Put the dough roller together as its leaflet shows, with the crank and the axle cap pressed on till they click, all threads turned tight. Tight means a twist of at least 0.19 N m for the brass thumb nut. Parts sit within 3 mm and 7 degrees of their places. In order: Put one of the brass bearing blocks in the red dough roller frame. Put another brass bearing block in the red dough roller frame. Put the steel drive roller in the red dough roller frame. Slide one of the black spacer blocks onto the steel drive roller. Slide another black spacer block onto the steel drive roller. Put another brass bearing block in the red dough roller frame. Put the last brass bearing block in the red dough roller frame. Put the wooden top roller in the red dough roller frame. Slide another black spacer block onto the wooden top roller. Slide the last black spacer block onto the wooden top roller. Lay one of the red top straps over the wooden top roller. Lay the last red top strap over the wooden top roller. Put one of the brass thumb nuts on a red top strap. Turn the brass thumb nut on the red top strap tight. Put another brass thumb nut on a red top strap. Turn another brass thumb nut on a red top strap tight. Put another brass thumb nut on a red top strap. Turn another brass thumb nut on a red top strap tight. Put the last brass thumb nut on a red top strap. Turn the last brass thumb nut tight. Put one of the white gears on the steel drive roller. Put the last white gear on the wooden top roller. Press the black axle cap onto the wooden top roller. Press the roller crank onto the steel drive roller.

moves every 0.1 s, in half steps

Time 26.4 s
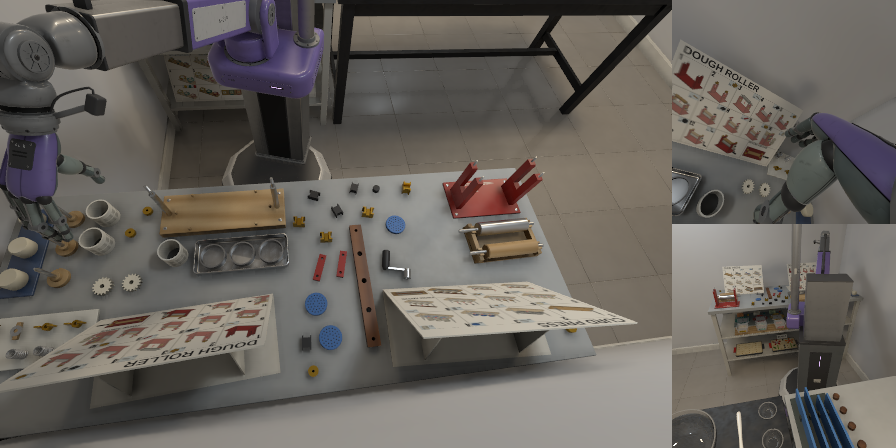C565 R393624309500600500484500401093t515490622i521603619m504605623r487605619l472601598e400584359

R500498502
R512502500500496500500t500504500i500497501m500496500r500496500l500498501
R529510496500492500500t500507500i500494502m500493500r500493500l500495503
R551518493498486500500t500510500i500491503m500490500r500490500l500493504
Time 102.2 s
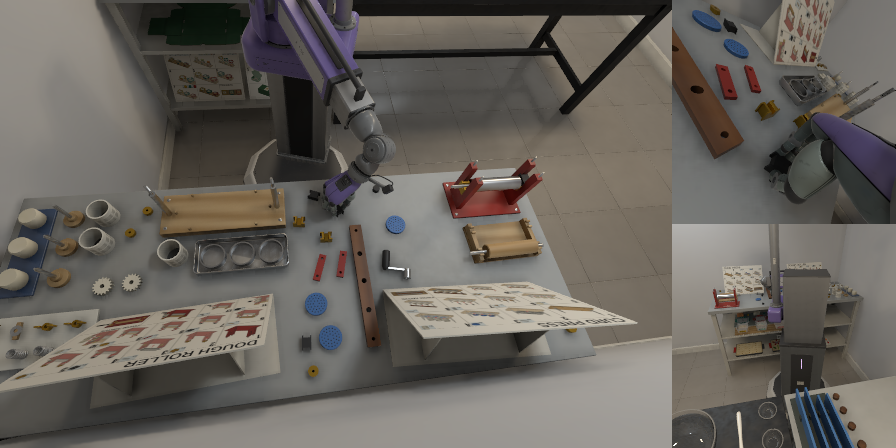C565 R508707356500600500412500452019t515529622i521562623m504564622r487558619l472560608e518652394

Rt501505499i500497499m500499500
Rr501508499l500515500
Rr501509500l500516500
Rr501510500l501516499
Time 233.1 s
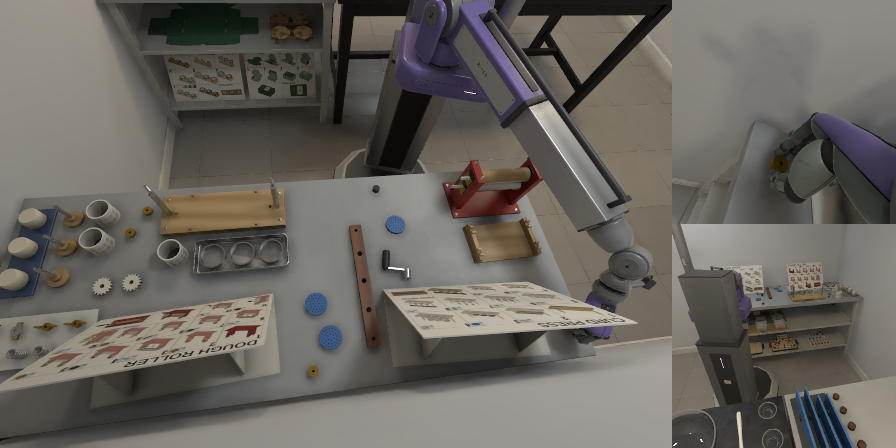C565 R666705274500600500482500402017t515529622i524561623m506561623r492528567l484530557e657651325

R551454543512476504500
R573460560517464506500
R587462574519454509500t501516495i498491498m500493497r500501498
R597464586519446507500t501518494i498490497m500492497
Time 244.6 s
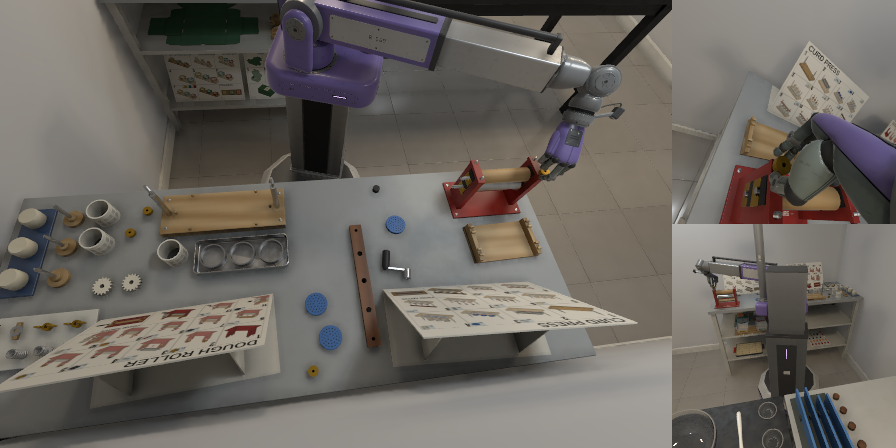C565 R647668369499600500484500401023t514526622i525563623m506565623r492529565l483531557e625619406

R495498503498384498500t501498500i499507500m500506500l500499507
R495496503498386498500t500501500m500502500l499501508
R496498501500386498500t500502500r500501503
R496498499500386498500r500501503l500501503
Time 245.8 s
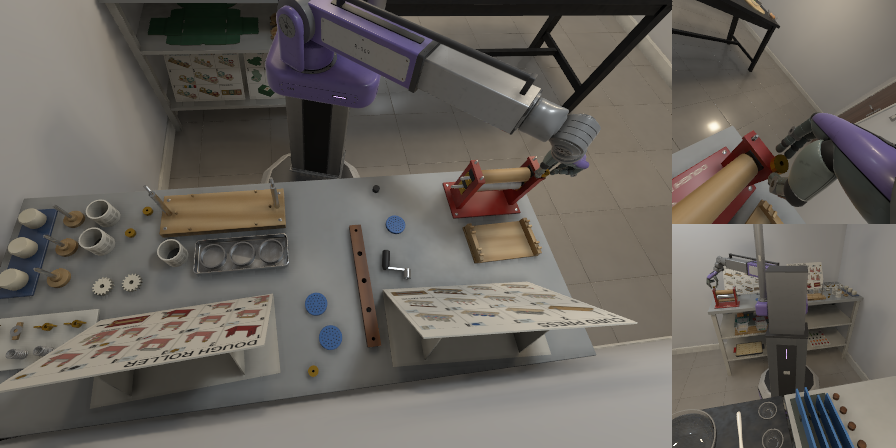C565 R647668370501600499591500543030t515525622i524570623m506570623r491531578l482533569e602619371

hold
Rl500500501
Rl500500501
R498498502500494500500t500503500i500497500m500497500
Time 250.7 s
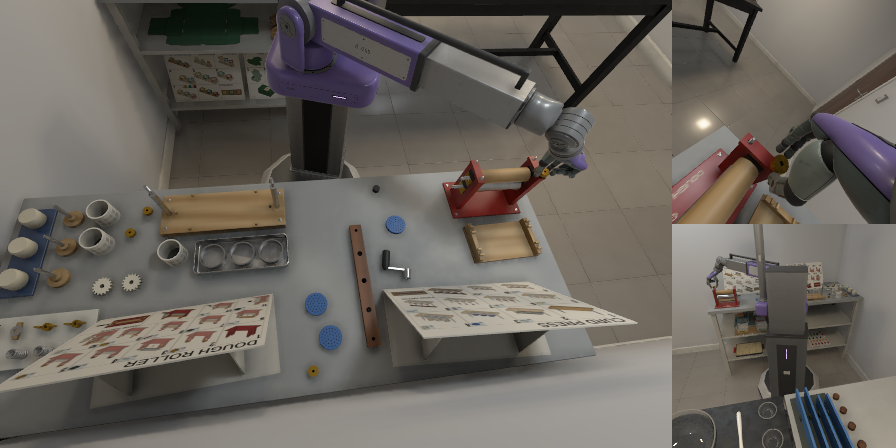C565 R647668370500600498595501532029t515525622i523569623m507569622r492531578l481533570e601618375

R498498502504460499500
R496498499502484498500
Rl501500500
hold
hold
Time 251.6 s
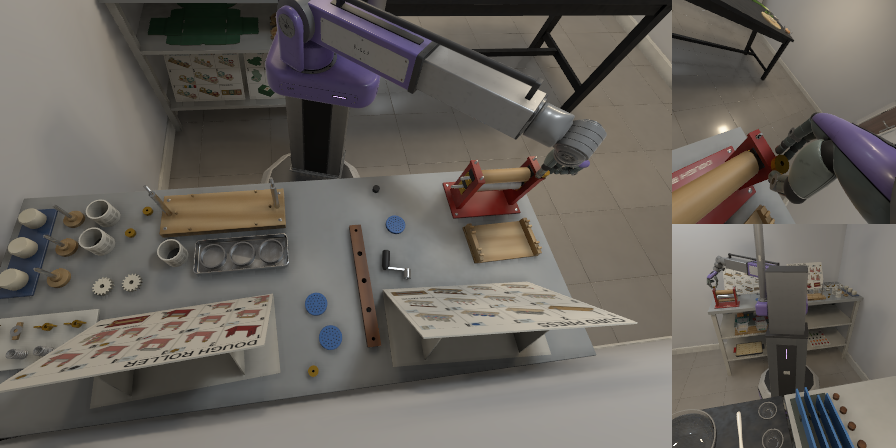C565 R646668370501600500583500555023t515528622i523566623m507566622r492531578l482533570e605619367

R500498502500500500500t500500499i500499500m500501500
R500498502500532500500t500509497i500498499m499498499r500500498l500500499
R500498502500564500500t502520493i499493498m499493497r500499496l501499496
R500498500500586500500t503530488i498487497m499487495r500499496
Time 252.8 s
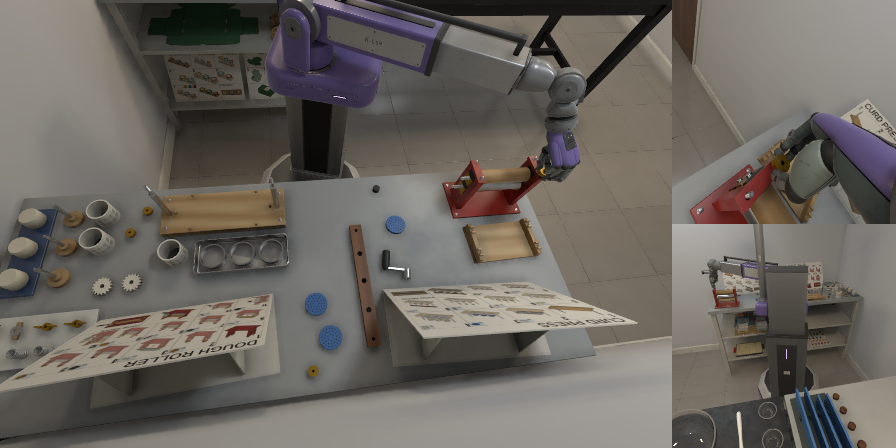C565 R647668370500600501539501408016t514531621i523562622m505562622r492528567l483531558e609619404

R501496496498616500500t504516494i499495498m500496498r500500496
R501498496498614500500t504515495i499496499
R499496496500616502500t505517494i499495499m500495498
R497496495500612502500t506525490i498490497m500491496r499501498
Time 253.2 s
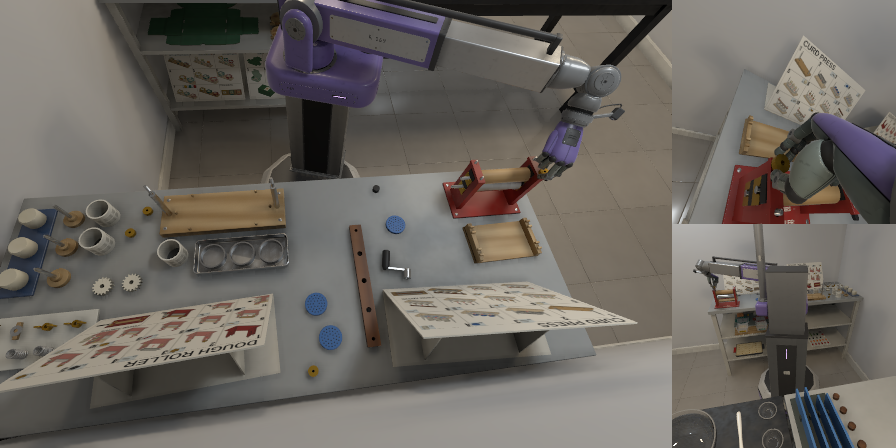C565 R647668370501600500459501409017t514531621i523563622m505563622r492528565l484531557e630619405

R497496495500594502500t507529487i498487496m500488495
R497496495500572502500t506530487i498486496m500487495
R497496495500540502500r500500498l500500501
R497496495500516502500
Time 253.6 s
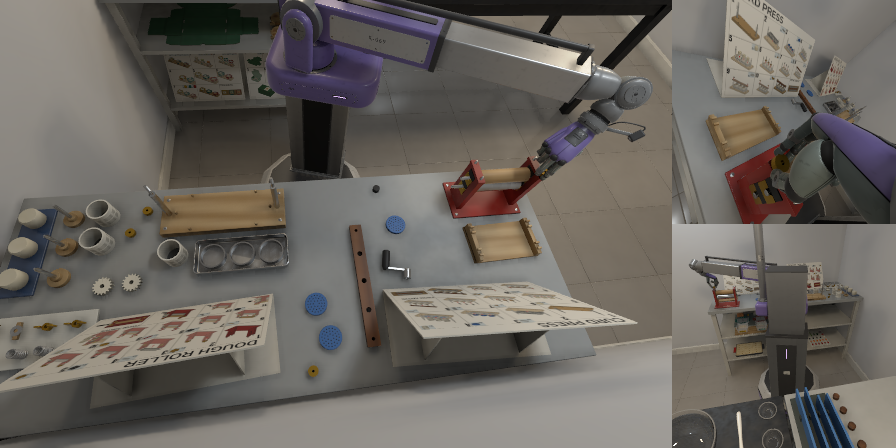C565 R647668370501600499419500441016t513532621i524562622m505563622r492529565l483531556e643619398

Rt506525489i498489497m500489496
Rt506521492i498492498m500492497
Rt506518493i498493498m500494497
R497496495500496500500t503509497i499496499m500497499r500500499
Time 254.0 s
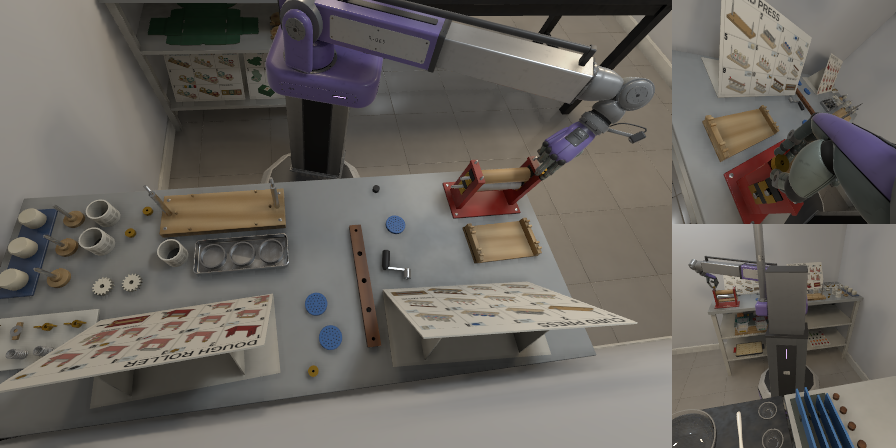C565 R647668370500600500418500443017t514531622i523562623m506563622r492529564l483531557e643619398

R497498494500490500500t499500500i500499500m500499500r500500501l501500500
R497498494500476500500t499500500i501500500m500501500r499500500l500500499
R497498495500456500500i500501500r500500499l499500500
R498498498500432498500t500502499i500502500m500501500r500500499l500500501
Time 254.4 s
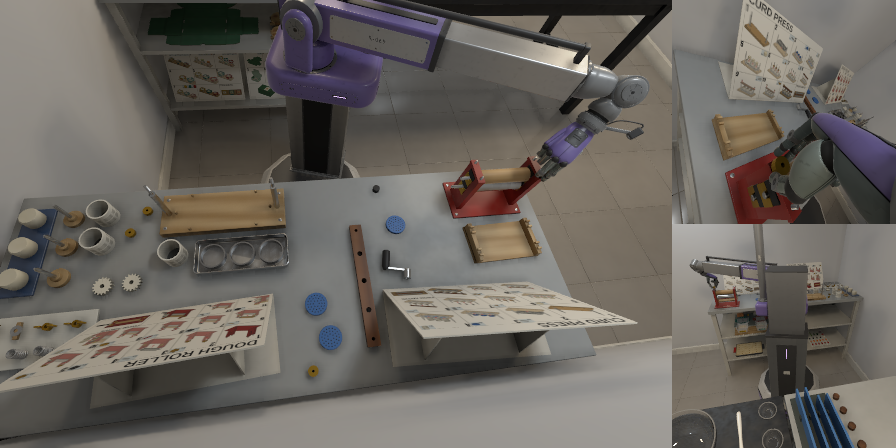C565 R646668369500600500430500429021t513527622i524562623m505564622r492529564l482530556e639619400

R498498500500408498500t500501499i500502500m500502500l500500501
R498498500498390500500t499498499i500505500m500505500r500500501
R498498502498384500500t499497499i500505500r500501506l501499505
R498498502498384498500l500501509
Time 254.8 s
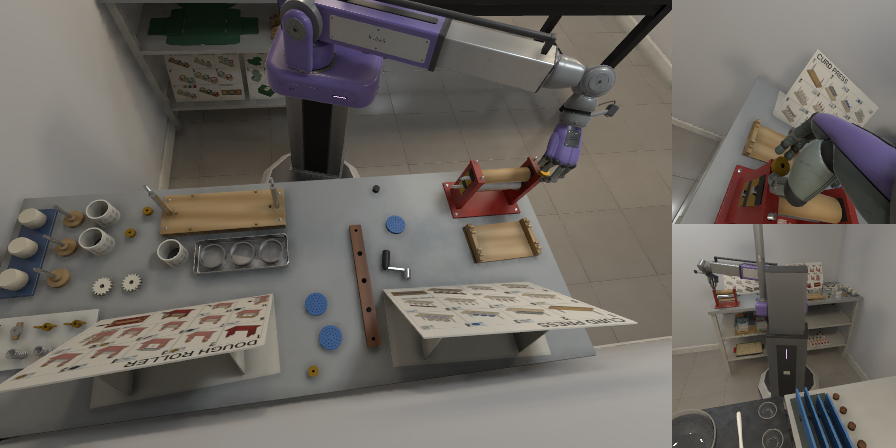C565 R647668369499600500484500401027t514525622i524566623m505567622r492529565l482530557e621619406

R498498502500386498500i500502500l500501506
R498498502500384498500t501501501m501501501r499501507l499503506
R498496502500384498500r499502507l500501506
R498496502501384496500
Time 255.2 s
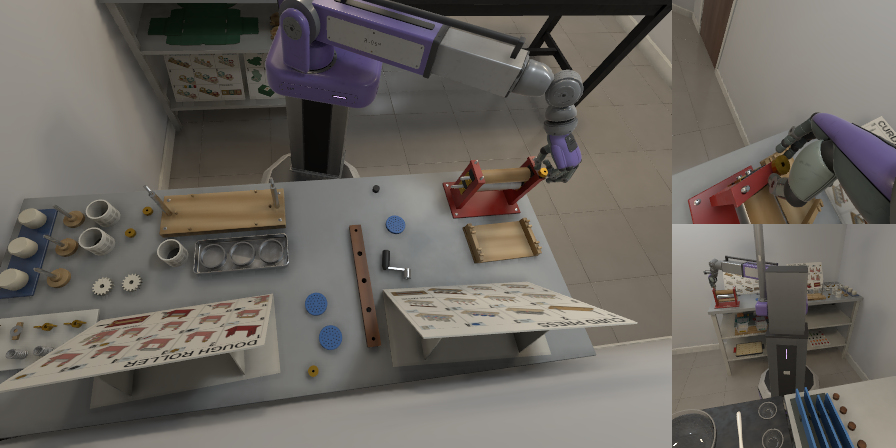C565 R647668370498600500570501428029t515525622i524569623m506570623r492530575l482532567e603619399

R498496502501386496500l500500504
R496496499501386496500r500500501
R496496499503384496500
R498496500502394498500
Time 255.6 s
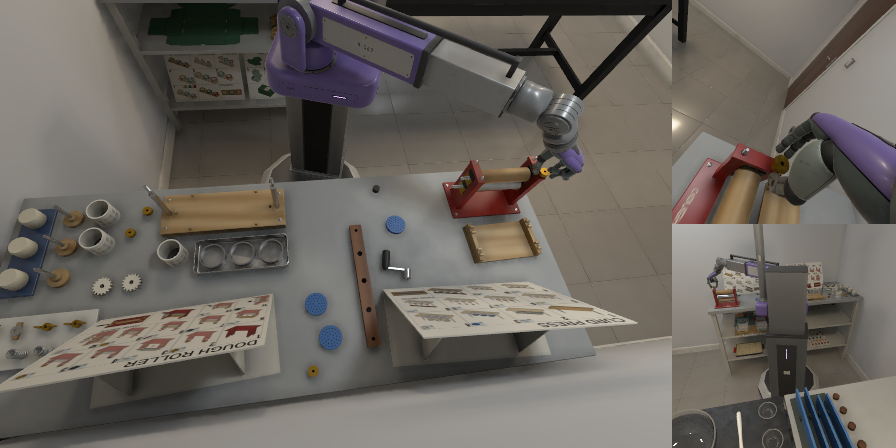C565 R647668370499600499600501502029t515525622i524569623m506570623r491531578l481532570e598619381

R498496500502414498500
R498498502502444498500
R496498501502474498500
hold
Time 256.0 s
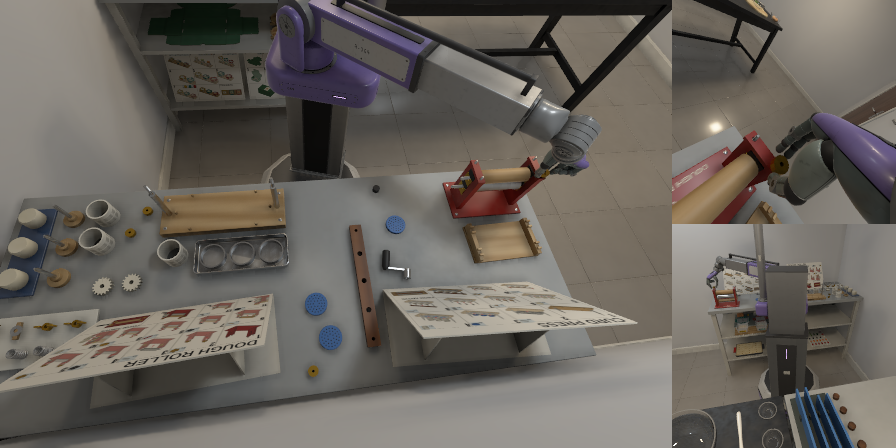C565 R647668370501600499590500544029t515525622i524569623m506570623r491531578l481532570e603619370

hold
hold
R498498500500490500500t500503500m500498500
R498498500500478500500t500506500i500497501m500494500
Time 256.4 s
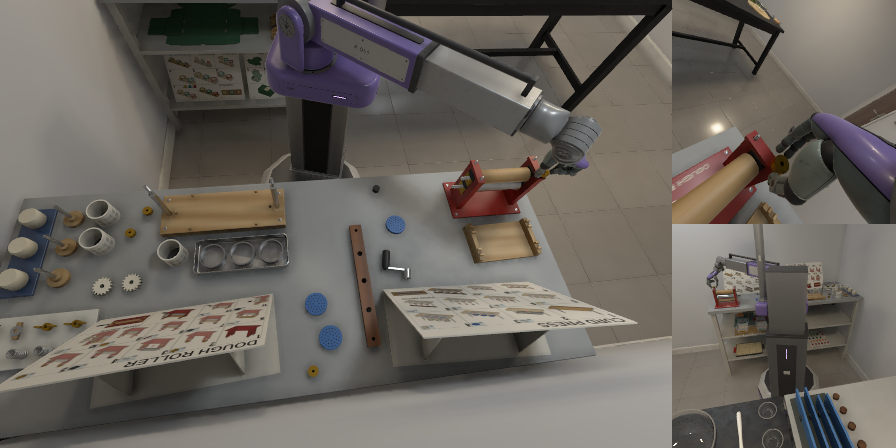C565 R647668370501600499590500545029t515525622i524569623m506570623r491531578l481532570e603619370

R498498500500470500500
R498498500500474500500t500500499i500496500m500495500
R500498500500502500500t500504498i500496499m500498499
R500498502500532500500t501512496i499493498m500495497r500499497l501500498
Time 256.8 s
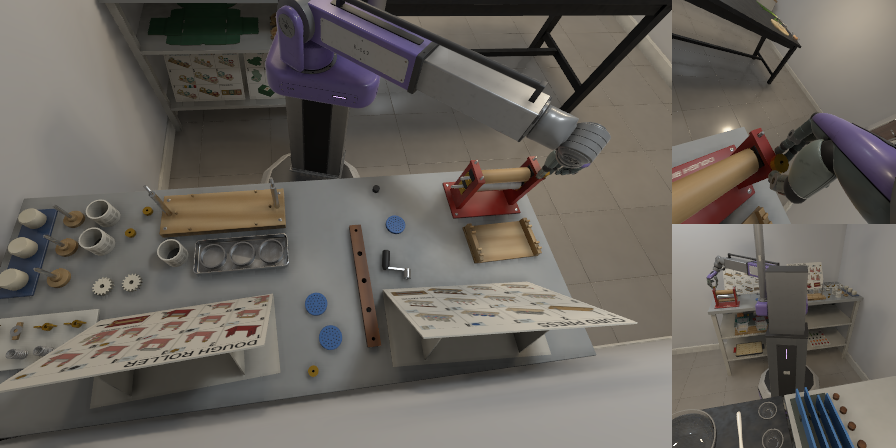C565 R647668370501600499582500557021t515528622i524564623m506563623r491531578l481532570e605619367

R500498502500562500500t501518495i499491498m499493497r500499496l502499496
R500498502500586500500t502517495i499493499r500499496
R500498500500602500500t504520493i499492498m499493497r500499496l502500496
R500498500500610498500t505523491i498490497m500492496r500499496l502500496
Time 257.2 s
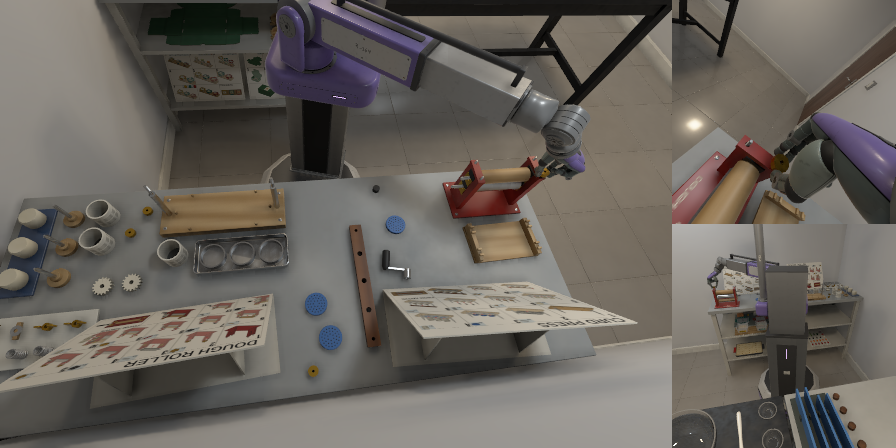C565 R647668370499600500600501505017t514530622i524562623m506562622r492530574l483531566e599619379

R502498500498616498500r500499496l501500496
R502498500498614500500t505524490i498489497m500492497r500499496l501499496
R502496498498614500500t505526489i498488497m500491497r500499496l500499496
R502496498496616499500r500499496
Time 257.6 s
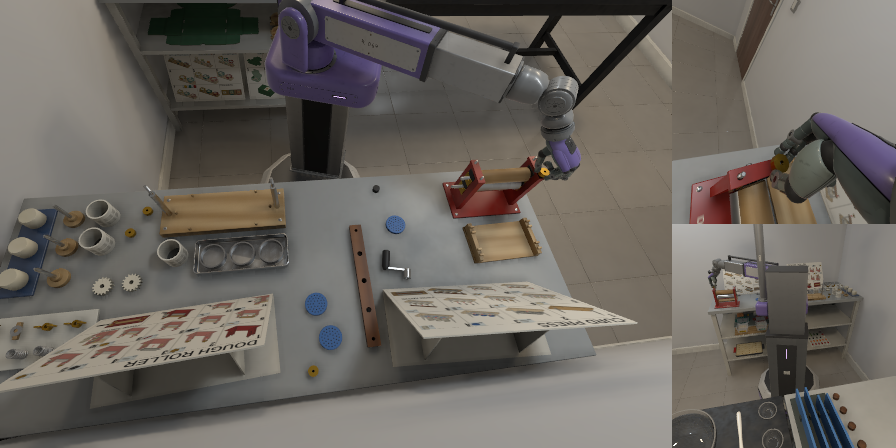C565 R647668369499600502572502431016t514530622i523562623m506561622r492529570l484530560e602619397

R502496498496616499500t505524490i498489497m500492497r500499496l500500498
R501498496496616499500t505521492i499492498m499494498r500500496
R501498496498616500500t505517494i499494498m499496498r500500496l501501499
R499496496498614500500t505514496i500497499m500498499
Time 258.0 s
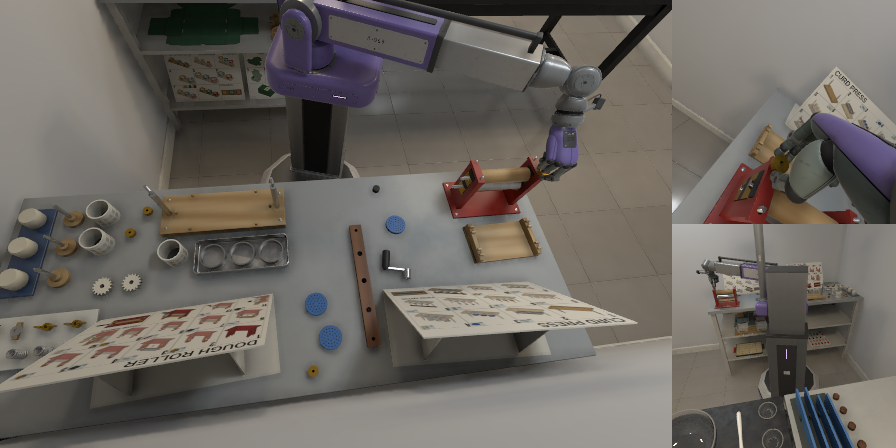C565 R646668369501600501498501400017t513530622i523562623m506561622r492528566l483530557e619619406

R499496494498614502500t505511496m501499499r500500497l500501499
R499498496500612502500t505511497i499497500
R499496496500594502500t506514495i499496499m500497499r500501498l500500501
R497496494500572502500t506520493i499492498m499493498
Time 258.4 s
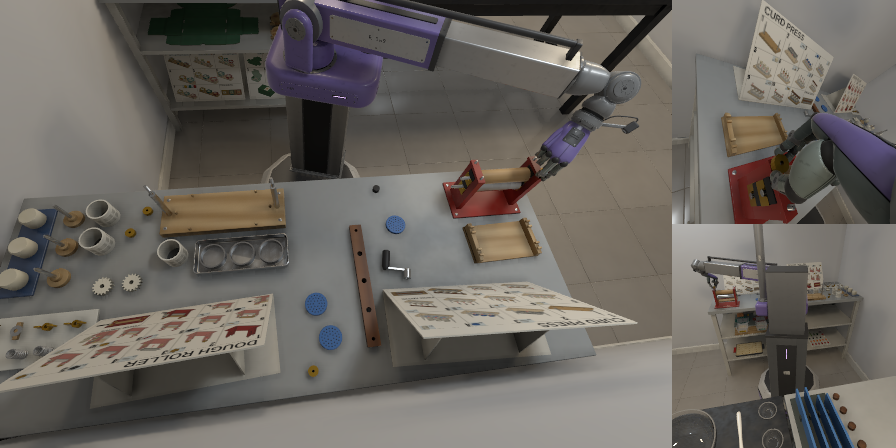C565 R646668369501600500430501429018t513530622i523563623m506562622r492528564l483531556e639619401

R497496494500540502500t506522492i499491498m499492497
Rt507523491
R497496495500504500500
Rt507521492m500494497
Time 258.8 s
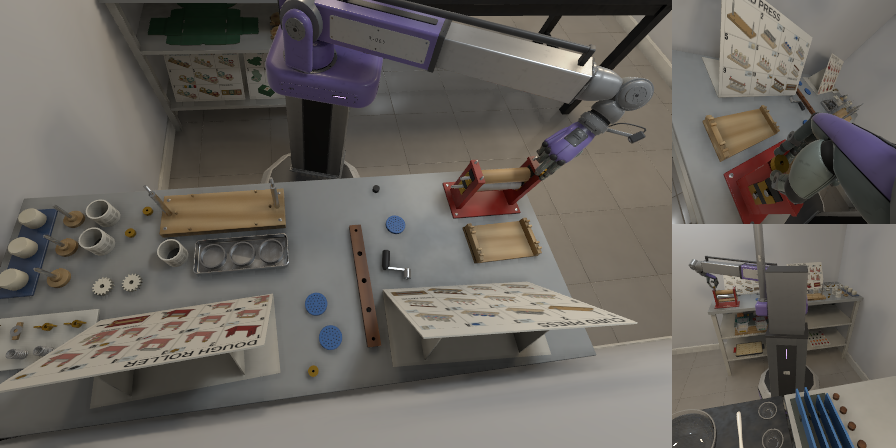C565 R646668370500600500418500442017t514530622i524562623m505561622r492529564l483531557e643619398

Rt506518493i499493498m500496498
R499496494500496500500t503509497i499497499m500498499
R499496494500490500500t499500500i500499500m500500501r500499500l500500499
R499496494500476500500i500501500m500501500r500499500l500500499
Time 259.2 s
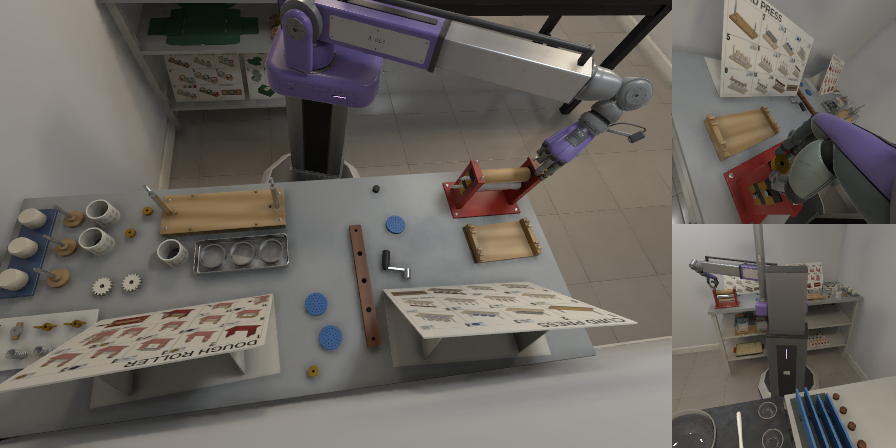C565 R646668369500600500420500440019t514528622i523563623m505562622r492529564l483531556e642619398

R499498494500456500500t501500500r500501500l500500501
R498498498500430500500t501501499i500502500m500501499r500501500l500500501
R500498500498408500500t501501499m500501500
R500498502498392498500t500497499i500505500m500505500l500500501
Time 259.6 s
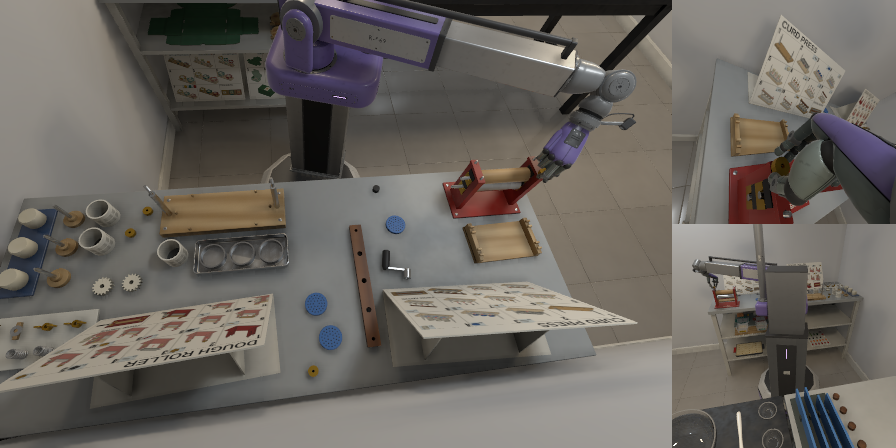C565 R647668369500600500455500411022t514526622i524564623m505563622r492529565l482531557e632619404

R498498502498384498500t500497500i500506500r499501504l500500506
R498498502500384498500m501504501r499501506l501499507
R500498502500386498500t501500500m501502501l500500506
R498498502500386498500t501502500m501502501r500501503l500500506
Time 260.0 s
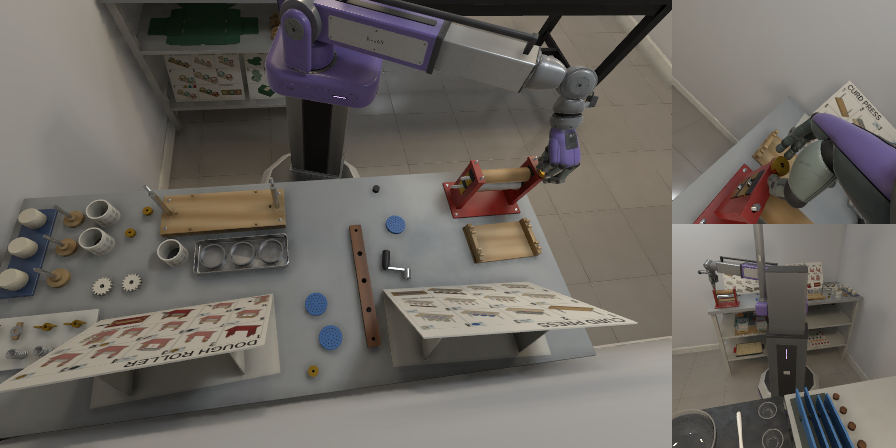C565 R647668369499600501535501406031t514523622i524570623m506569623r492530571l482530563e611619404

R498496502498386498500m500501500r500501503l500502507
R498496502501386496500r500501503
R496496501501386496500r499501503
R496498501503386496500l500501502
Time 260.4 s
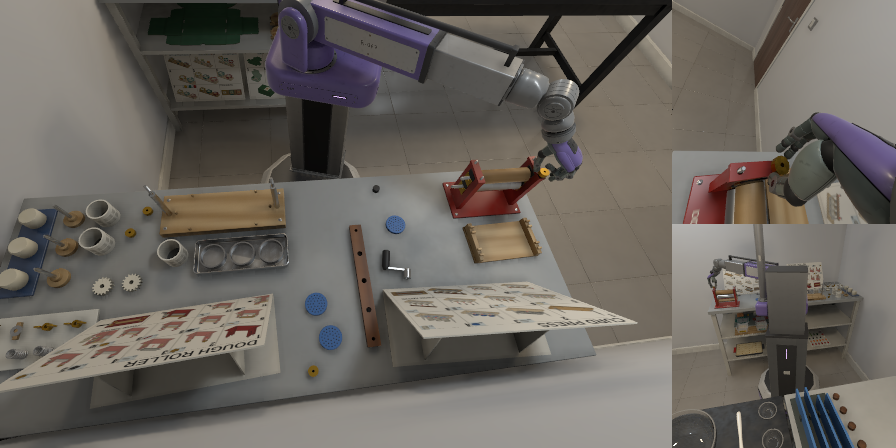C565 R647668370499600499592501462029t515525622i524570623m506569623r492532575l482532569e599619391

R496498501502386498500r500500502l500501502
R498496500502396498500
R498496500502414498500
R498496502504442499500
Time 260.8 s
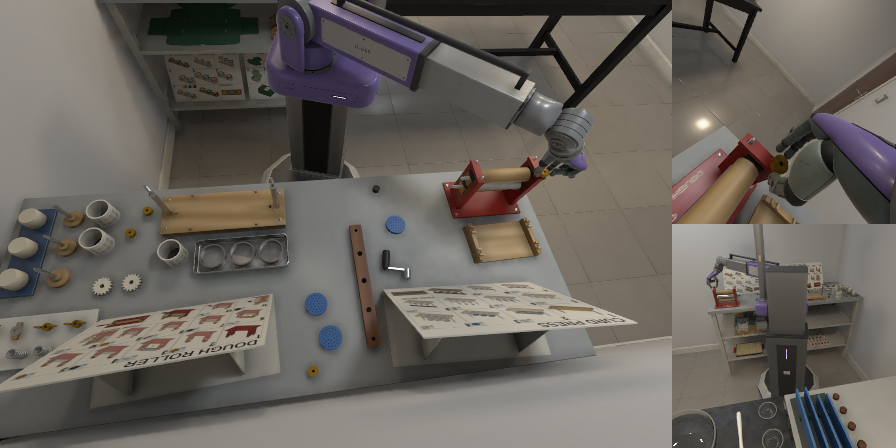C565 R647668370500600498594500533029t515525622i524570623m506569623r492532578l481532570e601619373

hold
R496498499502492500500
hold
hold
